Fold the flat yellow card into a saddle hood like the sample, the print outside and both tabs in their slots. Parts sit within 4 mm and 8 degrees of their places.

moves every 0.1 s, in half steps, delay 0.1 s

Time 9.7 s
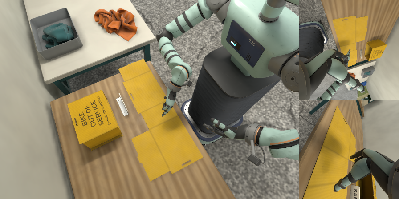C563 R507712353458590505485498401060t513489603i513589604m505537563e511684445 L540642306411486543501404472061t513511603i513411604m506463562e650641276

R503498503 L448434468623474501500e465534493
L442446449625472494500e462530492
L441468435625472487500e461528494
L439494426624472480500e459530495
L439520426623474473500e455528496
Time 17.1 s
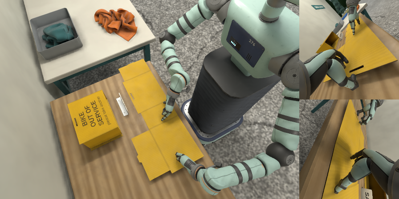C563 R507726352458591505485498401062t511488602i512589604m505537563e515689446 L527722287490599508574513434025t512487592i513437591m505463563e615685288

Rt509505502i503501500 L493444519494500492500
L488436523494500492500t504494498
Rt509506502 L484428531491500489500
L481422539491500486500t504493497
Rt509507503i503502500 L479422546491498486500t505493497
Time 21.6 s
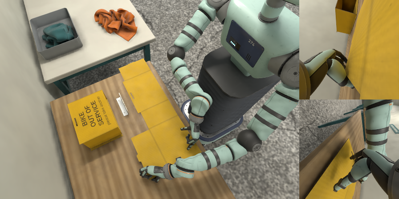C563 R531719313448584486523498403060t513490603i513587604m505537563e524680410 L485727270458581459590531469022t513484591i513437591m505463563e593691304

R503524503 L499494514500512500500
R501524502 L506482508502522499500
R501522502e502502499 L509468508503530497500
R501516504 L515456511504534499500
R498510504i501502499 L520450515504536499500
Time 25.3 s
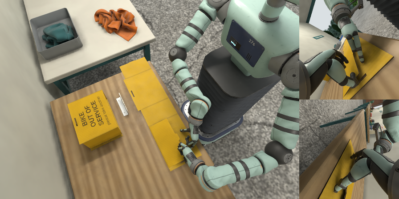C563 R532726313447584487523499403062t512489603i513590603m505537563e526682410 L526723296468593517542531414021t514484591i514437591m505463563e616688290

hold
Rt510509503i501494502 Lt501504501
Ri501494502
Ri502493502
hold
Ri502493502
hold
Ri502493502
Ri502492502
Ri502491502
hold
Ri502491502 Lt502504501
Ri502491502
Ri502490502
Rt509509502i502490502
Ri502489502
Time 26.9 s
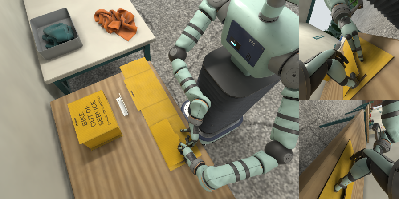C563 R532726313447584486523498403059t513489603i513585605m505537563e526682410 L526723296468593518542531414022t514485590i514437591m505463563e616688290

hold
hold
Rt509510503 Lt502504501
Ri503491502
hold
Rt509510503 Lt503504501
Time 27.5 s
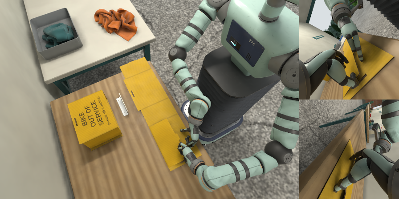C563 R532726313447584486523498403058t513489603i512583605m505537563e526682410 L526723296468593518542531414022t514485590i514437591m505463563e616688290

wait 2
Rt508510503i503491502
L499496498500500503500
L489474493496498508500
L478448489495494512500
L467440486493494516500t501501500
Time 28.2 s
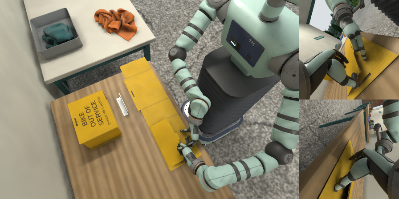C563 R532726313447584486523498403057t513490603i513583605m505537563e525682411 L524720295464592515541531414025t517487591i514437591m505463563e616687290

Rt508510502i504491502 L461446481493494516500
L452456477493494516500t500500499
L447464474492494515500
Rt507510502 L445466475493496514500t498500500
L448462475495496509500t497498500
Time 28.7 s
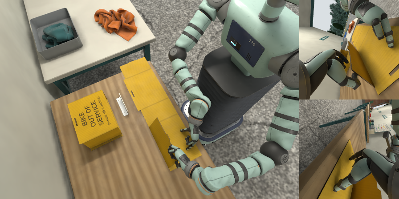C563 R532725313447584486523498403058t513489603i513582606m505537563e526682411 L511707289450587507541531414025t517488590i514437591m505463563e609684289

L461450481t497497500
Rt507511503 L475442489500498503500
L489460496
L497486500498500501500
hold
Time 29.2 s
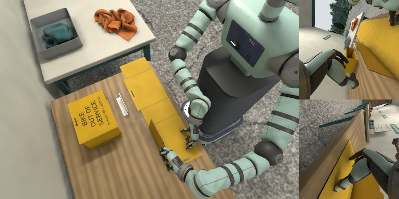C563 R532725313447584486523498403057t513489603i513582606m505537563e526682411 L504696285447585505542531415022t514485590i514437591m505463563e600677288

hold
hold
L501498502
hold
Rt506511503
hold
hold
hold
Rt506510503
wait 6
Rt506509503
hold
hold
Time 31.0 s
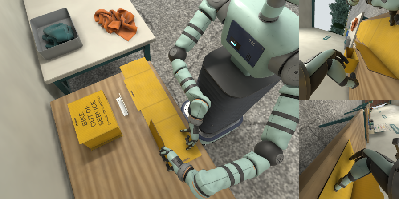C563 R532726313447584486523498403056t513490603i513582606m505537563e526682411 L504696285447585505541531414022t514485590i514437591m505463563e600677288

Rt506508502
hold
Ri504492501
hold
hold
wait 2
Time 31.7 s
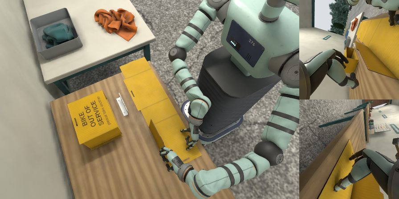C563 R532725313447584486522498403057t513490603i513582605m505537563e526682411 L504696285447585505541531414022t514485590i514437591m505463563e600677288

Rt505508502
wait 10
Rt505507501
Rt505506501
Rt505505501
hold
Rt505504500i503492502
hold
hold
hold
Rt506504501
Rt507505502
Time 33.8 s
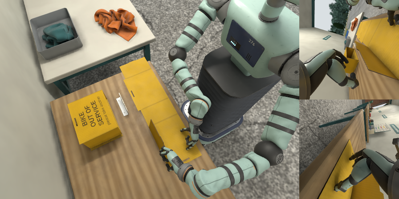C563 R532725313447584486522498403057t512490602i513582605m505537563e526682411 L504696285447585505541531414022t514485590i514437591m505463563e600677288

hold
hold
Rt506504501
Rt506504500
hold
Rt507504500
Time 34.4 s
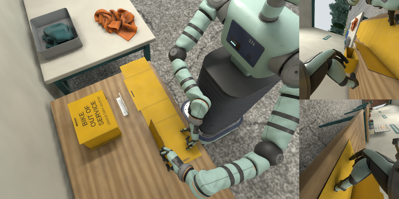C563 R532725313447584486523498403057t513490603i513582606m505537563e526682411 L504696285447585505541531414022t514485590i514437591m505463563e600677288

hold
Rt506504501
hold
Rt507504501
Rt509504501
Rt508504500
Rt507503500
hold
Rt508503501i504492502
Rt507504501
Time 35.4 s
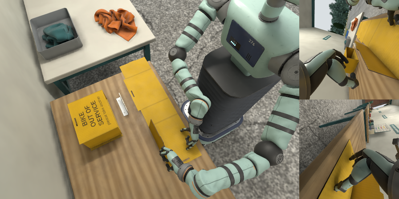C563 R532725313447584486523498403057t513490602i513582606m505537563e525682411 L504696285447585505541531414022t514485590i514437591m505463563e600677288

Rt505504500
Rt504504500
hold
Ri504493501
hold
Ri503494501
hold
Rt504504501
hold
hold
Rt505504501i504493502
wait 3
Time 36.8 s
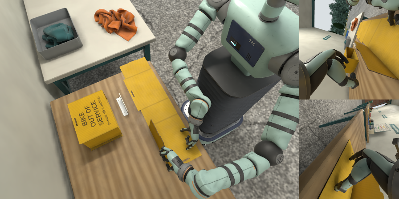C563 R532725313447584486522498403056t512490602i513582606m505537563e526682411 L504696285447585505541531414022t514485590i514437591m505463563e600677288

Ri504493501
hold
Ri504494501
hold
hold
Ri504493502
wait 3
Rt505503500
hold
hold
Ri503494501
L512500511
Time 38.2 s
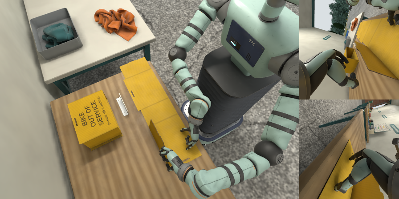C563 R532725313447584486523498403056t512490602i513582606m505537563e526682411 L504696285447585505541531414022t514485590i514437591m505463563e600677288

L533502527
Ri504495501 L544510534502502499500
Rt505504501 L542520535502504499500
Ri504494501 L526532525
Rt505505501 L504546507
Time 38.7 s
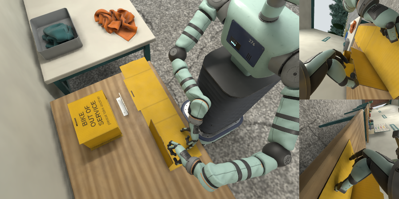C563 R532725313447584486522498403056t512490602i513582605m505537563e526682411 L513700292447585506541531414022t514485590i514437591m505463563e610682287

L486540496
Ri504493502 L482518494
Ri503492502 L485502494
Rt504505501 L486496496
L488496495
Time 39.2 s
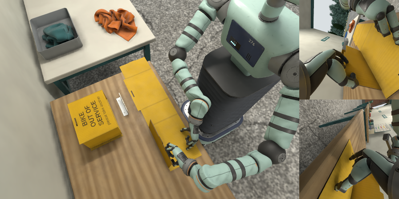C563 R532725313447584486522498403056t512491602i513582605m505537563e526682411 L510707291447585506540531414022t514485590i514437591m505463563e608685290

L486496493
Rt505504501i504492502 L489496496
hold
hold
hold
Rt505503500
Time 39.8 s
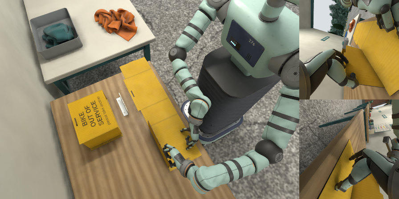C563 R532725313447584486522498403055t512491602i513582606m505537563e526682411 L507706290447585506540531414022t514485590i514437591m505463563e604684290

hold
Rt505502500 L499498498
Ri504493501
hold
Ri504494501
Ri503494501
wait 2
Ri503493502
hold
Ri504492502
hold
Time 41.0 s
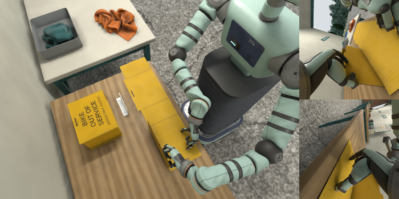C563 R532725313447584486523498403055t512491602i513582606m505537563e526682411 L507706289447585506540531414022t514485590i514437591m505463563e604683290

hold
Ri504493501
hold
Ri503494501
hold
Ri503493502
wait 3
Rt505503501
Ri504494501
Ri504495501
hold
Ri504495501
Rt505502500
Ri504495501
hold
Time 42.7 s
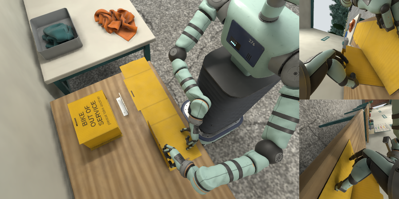C563 R532725313447584486523498403055t512491602i513582605m505537563e526682411 L507706289447585506540531414022t514485590i514437591m505463563e604683290

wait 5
Ri503494502
Rt505503501
hold
hold
Ri504495501
Rt505502500
Ri504496500
Ri504497500
